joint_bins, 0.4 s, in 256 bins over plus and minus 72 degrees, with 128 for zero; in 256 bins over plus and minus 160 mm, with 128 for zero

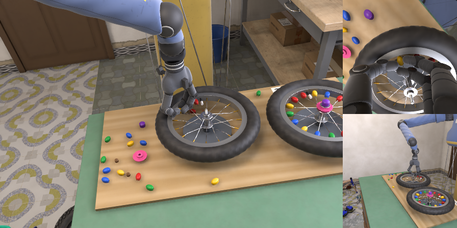R joints 77 40 -111 115 -67 -22 42, 583 -186 88, 2 0 -100, -49 87 -1, 1, tips 0 -15 159, 15 16 161, -15 3 158. Torso joints 878. Camera 1359 -313 789, -74 9 -67, 22 97 -11

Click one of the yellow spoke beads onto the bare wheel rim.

127 128 128 127 129 128 127 0 128 128 128 128 128 128 128 128 128 128
